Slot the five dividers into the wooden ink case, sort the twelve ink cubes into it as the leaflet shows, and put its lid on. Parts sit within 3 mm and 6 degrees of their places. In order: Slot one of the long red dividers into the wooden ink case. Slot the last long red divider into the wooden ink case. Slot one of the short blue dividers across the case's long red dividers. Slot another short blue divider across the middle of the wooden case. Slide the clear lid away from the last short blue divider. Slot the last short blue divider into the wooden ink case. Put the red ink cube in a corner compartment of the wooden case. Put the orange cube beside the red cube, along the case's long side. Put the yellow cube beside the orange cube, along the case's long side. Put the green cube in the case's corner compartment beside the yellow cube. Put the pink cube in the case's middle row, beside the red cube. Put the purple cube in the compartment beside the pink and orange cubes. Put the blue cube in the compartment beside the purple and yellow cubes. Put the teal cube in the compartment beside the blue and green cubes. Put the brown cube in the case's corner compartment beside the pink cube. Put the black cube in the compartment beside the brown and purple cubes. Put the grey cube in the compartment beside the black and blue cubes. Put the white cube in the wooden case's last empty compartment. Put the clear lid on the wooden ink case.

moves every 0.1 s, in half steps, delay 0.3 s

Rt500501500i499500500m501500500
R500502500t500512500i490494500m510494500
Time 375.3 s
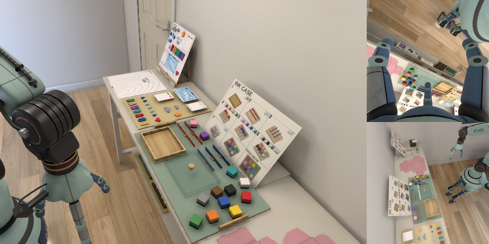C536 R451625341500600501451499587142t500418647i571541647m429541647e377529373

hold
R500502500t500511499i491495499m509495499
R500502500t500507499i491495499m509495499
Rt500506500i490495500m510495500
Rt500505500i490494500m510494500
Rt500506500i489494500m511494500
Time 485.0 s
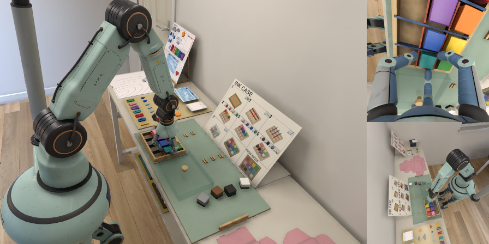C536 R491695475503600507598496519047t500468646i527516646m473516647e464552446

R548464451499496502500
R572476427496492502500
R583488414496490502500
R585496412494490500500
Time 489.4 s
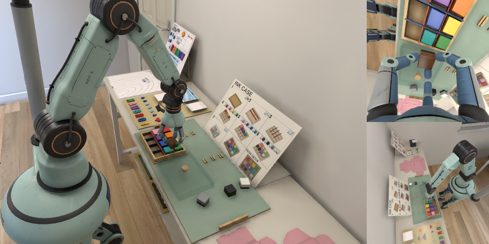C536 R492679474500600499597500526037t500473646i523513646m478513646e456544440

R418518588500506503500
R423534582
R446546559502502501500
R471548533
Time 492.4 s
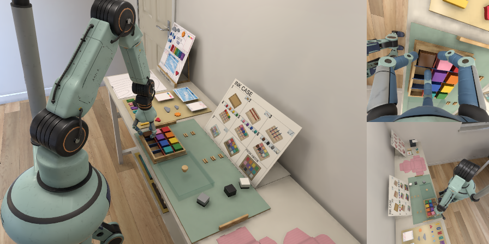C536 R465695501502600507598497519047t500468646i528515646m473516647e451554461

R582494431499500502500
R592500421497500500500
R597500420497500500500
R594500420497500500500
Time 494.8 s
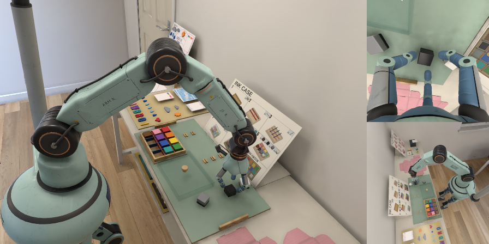C536 R554694426500600501598500519051t500467646i529516646m471517647e492569419

R500518500
R502516501t500504500i496498500m504498500
R500512500
R500506500t500504500i496498500m504498500
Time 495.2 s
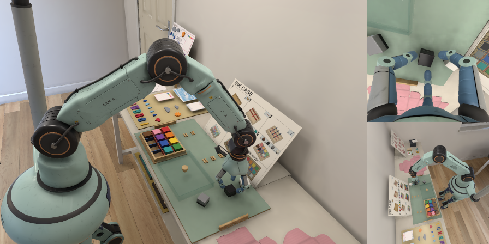C536 R554696426500600501598500519051t500467646i529516646m471517647e493571419

R500502500t500504500i496498500m504498500
Rt500504500i496498500m504497500
Rt500504500i496498500m504497500
Rt500501500i498499500m502499500
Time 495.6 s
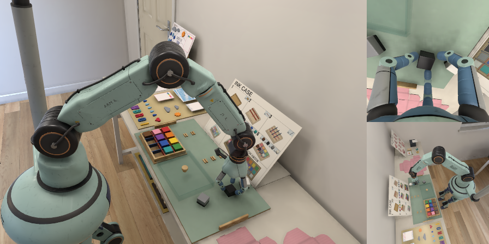C536 R554698426500600501598500519044t500470646i526515646m474515647e494572420

R499492502t500504499i494497498m506497498
R495480503t500507497i490495495m510494495
R478460516t500509497i489494495m512493495
R457444534t500508497
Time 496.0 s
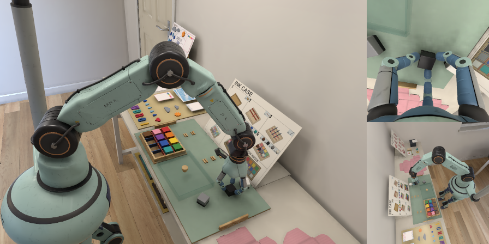C536 R554698426500600501598500519039t500472647i524514647m476514647e494571420

R433448553m511495496
R412462567499500502500
R403480575
R402492579
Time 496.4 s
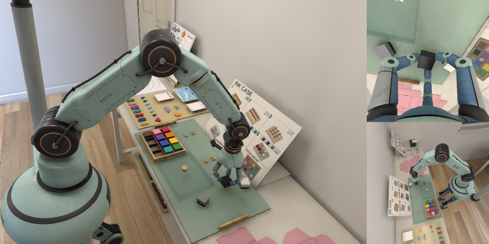C536 R545688433500600501598499519037t500473646i523513646m477513646e485561423

R401500580
R400500578
R400500578
R400500578
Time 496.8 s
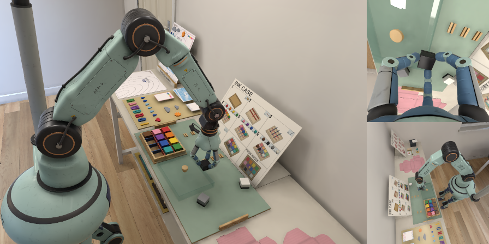C536 R524685449500600500598500519037t500473646i523513646m477513646e474553431

R402502576
R400502578
R400500578
R402500579
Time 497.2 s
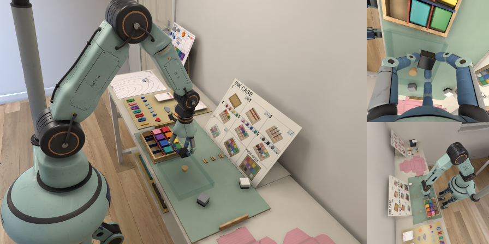C536 R503685466500600500598500519037t500473646i523513646m477513646e464548439

R403500577
R407504573
R430516556
R457528534
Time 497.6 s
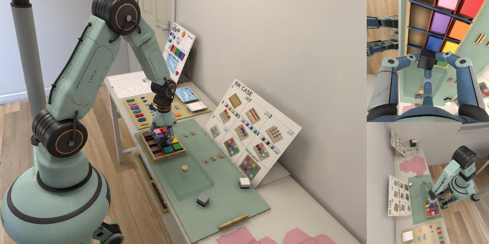C536 R481685483500600499598500519037t500473646i523513646m477513646e455547447

R483520517
R496508505t500506498i492495497m509496497
Rt500505498i494496498m507497497
hold
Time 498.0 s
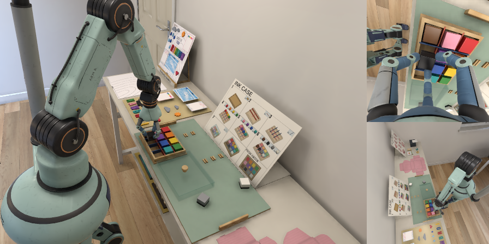C536 R470689491500600499598500519037t500473646i523513646m477513646e451549454

R500502500
R498512499507498498500
R498522496511498496500
R500526497508498497500i492496497
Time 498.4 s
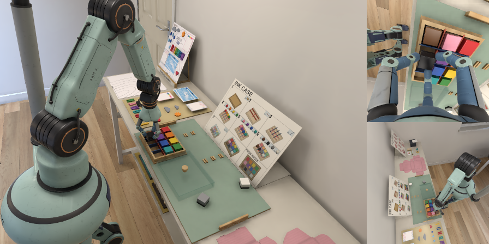C536 R470689491500600500598500519038t500473646i524513646m477514646e452549454

R500526500t500506498i491495497m509495497
R500520500t500507497i490494496m510495496
R500512500t500506498i492496497m508496497
R500506500t500502499i497499499m503499499
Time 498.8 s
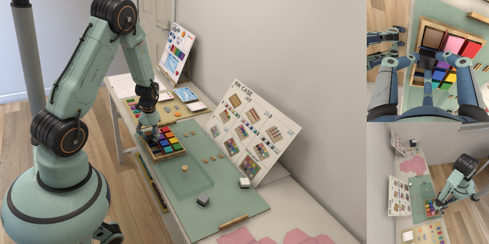C536 R470694491502600505598497520038t500473646i524513646m477514646e453550455

Rt500499500i501501500m499501500
Rt500496500i503502500m497502500
hold
hold
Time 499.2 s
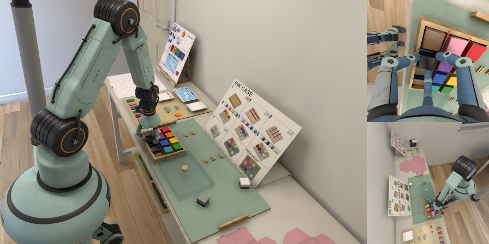C536 R470696491502600505598497520038t500473646i524513646m477514646e454553457

Rm498501500
R500498500
R500496500
R500492500i501501500
R501486498t500498500i502502500m498501500
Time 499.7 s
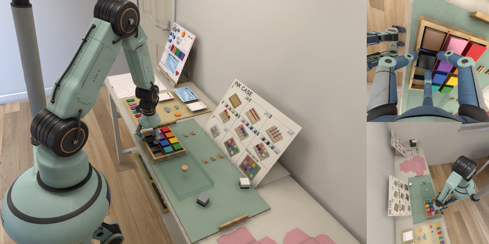C536 R470696491502600505598497520045t500469646i527515646m474515646e454552457

R506472490500502500500t500497501
R517462475500504500500m498501501
R537466445500508500500
R560474417499512502500
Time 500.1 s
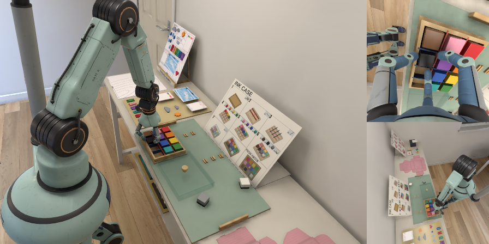C536 R471694491502600505598497520048t500468646i528516646m473516646e453550454

R569488403499516502500
R571496400497520500500
R571500400496524502500
R571500400496524502500
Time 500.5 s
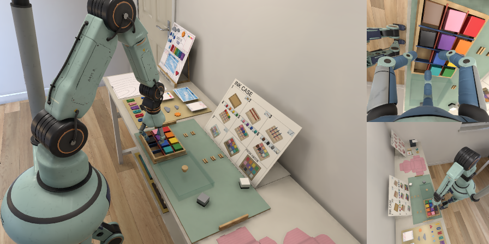C536 R480687477501600506599498513051t500466647i529517646m471517647e456545442

R573500399497524500500
R571500397497524500500
R573502399496524502500
R571502400496524502500
